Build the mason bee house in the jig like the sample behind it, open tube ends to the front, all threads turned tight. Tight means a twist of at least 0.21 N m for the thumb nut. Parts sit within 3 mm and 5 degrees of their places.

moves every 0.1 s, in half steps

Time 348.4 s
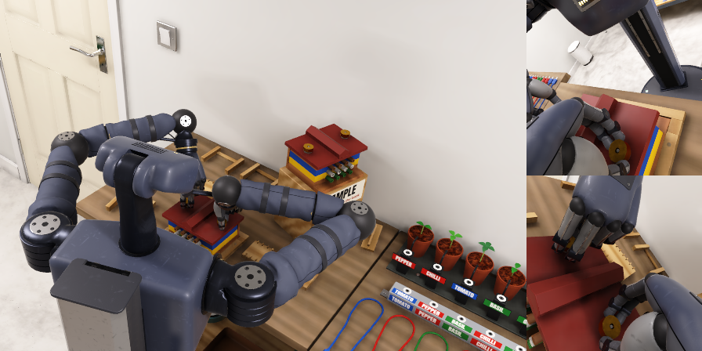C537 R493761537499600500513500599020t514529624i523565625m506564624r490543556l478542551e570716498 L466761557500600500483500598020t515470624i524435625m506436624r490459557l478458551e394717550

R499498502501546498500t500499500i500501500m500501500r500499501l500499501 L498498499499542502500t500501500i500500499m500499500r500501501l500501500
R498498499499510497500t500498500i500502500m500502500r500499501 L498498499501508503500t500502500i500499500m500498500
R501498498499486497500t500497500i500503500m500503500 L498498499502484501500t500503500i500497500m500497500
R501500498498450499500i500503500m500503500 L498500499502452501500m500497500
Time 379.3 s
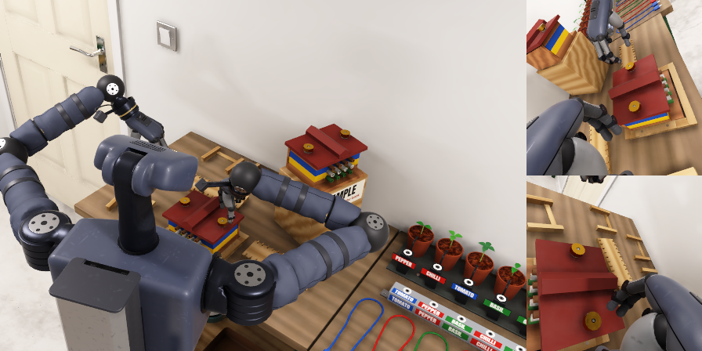C537 R498748534500600500473500596044t515517624i523577625m506577625r490540565l478540558e579718487 L439737571501600500403500525045t515483624i524424625m506423625r490460566l478461559e357716537

R555446456500472500500l500500501
R560456452500468500500
R560464452500468500500
R555474454498470499500l501499501
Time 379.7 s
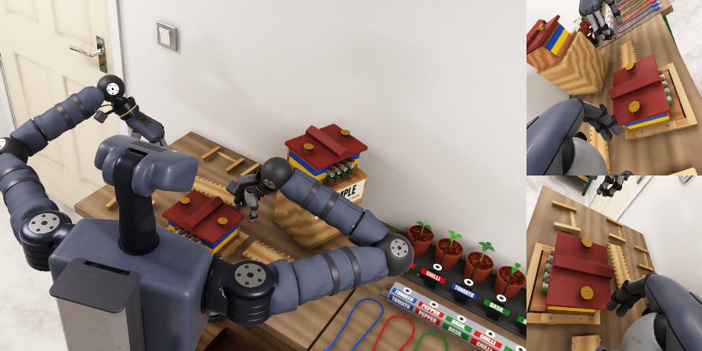C537 R511739524500600501452500588045t515517624i523577625m506577625r490540566l478540559e589716469 L439737571500600500403500525045t515483624i524424625m506423625r490460566l478461559e357716537

R546482462498474499500
R534488472500482500500
R521494484500490500500
R509498493
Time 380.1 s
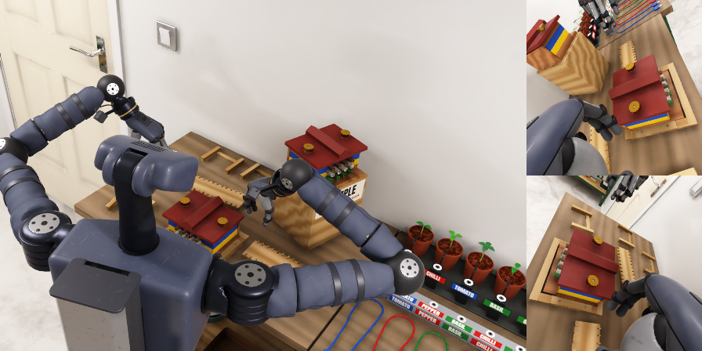C537 R517737519500600500442500581045t515517624i523577625m506577625r490540566l479539560e593717456 L439737571500600500403500525045t515483624i524424625m506423625r490460566l478461559e357716537

hold
hold
hold
hold
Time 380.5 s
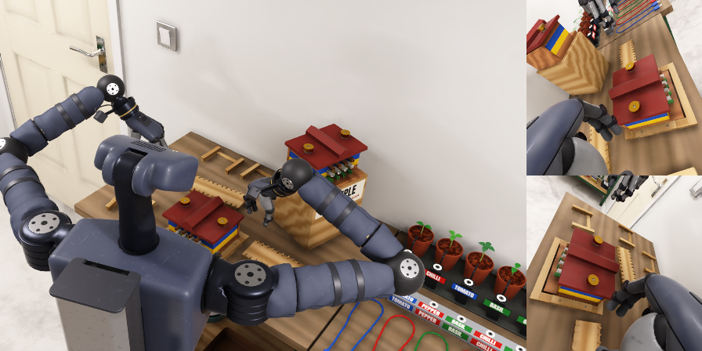C537 R517737519500600500442500581045t515517624i523577625m506577625r490540566l479539560e593717456 L439737571500600500403500525045t515483624i524424625m506423625r490460566l478461559e357716537

hold
hold
hold
hold
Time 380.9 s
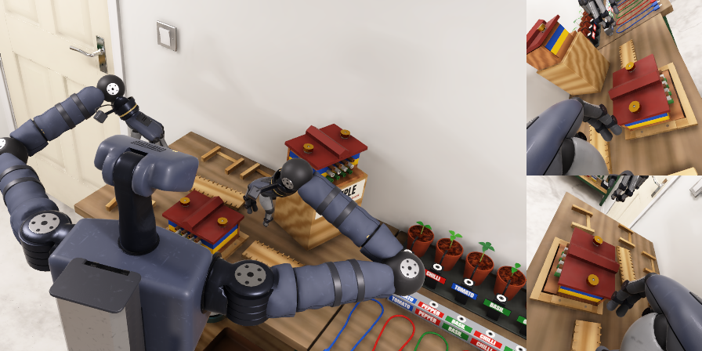C537 R517737519500600500442500581045t515517624i523577625m506577625r490540566l479539560e593717456 L439737571500600500403500525045t515483624i524424625m506423625r490460566l478461559e357716537

done
